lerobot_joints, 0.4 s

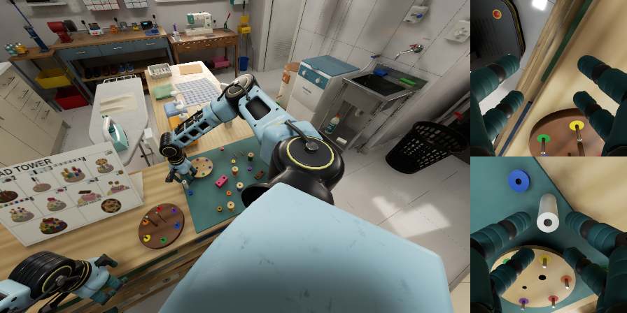R joints 87 50 -120 90 87 -58 24, 478 -280 66, 0 0 -100, 95 30 0, 28, tips 19 -22 131, 19 22 131, -19 22 131, -19 -22 131. L joints 94 26 -128 100 -93 54 66, 424 107 77, -1 0 -100, 99 -14 -1, 48, tips 19 32 131, 19 -32 131, -19 -32 131, -19 32 131. Torso joints 888. Base. Head -60 50. Camera 94 -67 683, 32 -55 -77, -86 -51 0
{"right_j1.pos": 86.8, "right_j2.pos": 49.6, "right_j3.pos": -119.8, "right_j4.pos": 90.0, "right_j5.pos": 87.4, "right_j6.pos": -57.9, "right_j7.pos": 24.3, "right_grip.pos": 25, "right_thumb_x.pos": 18.6, "right_thumb_y.pos": -22.3, "right_thumb_z.pos": 131.3, "right_index_x.pos": 18.6, "right_index_y.pos": 21.8, "right_index_z.pos": 131.2, "right_middle_x.pos": -18.6, "right_middle_y.pos": 21.7, "right_middle_z.pos": 131.2, "right_ring_x.pos": -18.6, "right_ring_y.pos": -21.7, "right_ring_z.pos": 131.1, "left_j1.pos": 94.1, "left_j2.pos": 26.1, "left_j3.pos": -127.6, "left_j4.pos": 100.3, "left_j5.pos": -92.8, "left_j6.pos": 54.1, "left_j7.pos": 65.6, "left_grip.pos": 43, "left_thumb_x.pos": 18.6, "left_thumb_y.pos": 32.0, "left_thumb_z.pos": 131.2, "left_index_x.pos": 18.6, "left_index_y.pos": -32.3, "left_index_z.pos": 131.0, "left_middle_x.pos": -18.6, "left_middle_y.pos": -31.6, "left_middle_z.pos": 131.1, "left_ring_x.pos": -18.6, "left_ring_y.pos": 31.9, "left_ring_z.pos": 131.0, "t1.pos": 888.1, "forward.pos": 0.0, "left.pos": 0.0, "turn_left.pos": 0.0, "pan.pos": -59.7, "tilt.pos": 50.5}

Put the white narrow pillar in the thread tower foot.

{"right_j1.pos": 86.2, "right_j2.pos": 49.3, "right_j3.pos": -119.8, "right_j4.pos": 89.6, "right_j5.pos": 87.2, "right_j6.pos": -57.3, "right_j7.pos": 24.3, "right_grip.pos": 19, "right_thumb_x.pos": 18.6, "right_thumb_y.pos": -16.3, "right_thumb_z.pos": 131.3, "right_index_x.pos": 18.6, "right_index_y.pos": 16.8, "right_index_z.pos": 131.2, "right_middle_x.pos": -18.6, "right_middle_y.pos": 16.7, "right_middle_z.pos": 131.2, "right_ring_x.pos": -18.6, "right_ring_y.pos": -16.8, "right_ring_z.pos": 131.2, "left_j1.pos": 94.1, "left_j2.pos": 26.1, "left_j3.pos": -127.6, "left_j4.pos": 100.3, "left_j5.pos": -92.7, "left_j6.pos": 54.1, "left_j7.pos": 65.5, "left_grip.pos": 43, "left_thumb_x.pos": 18.6, "left_thumb_y.pos": 32.1, "left_thumb_z.pos": 131.2, "left_index_x.pos": 18.6, "left_index_y.pos": -32.4, "left_index_z.pos": 131.3, "left_middle_x.pos": -18.6, "left_middle_y.pos": -31.7, "left_middle_z.pos": 131.4, "left_ring_x.pos": -18.6, "left_ring_y.pos": 32.5, "left_ring_z.pos": 131.1, "t1.pos": 888.1, "forward.pos": 0.0, "left.pos": 0.0, "turn_left.pos": 0.0, "pan.pos": -59.6, "tilt.pos": 50.5}
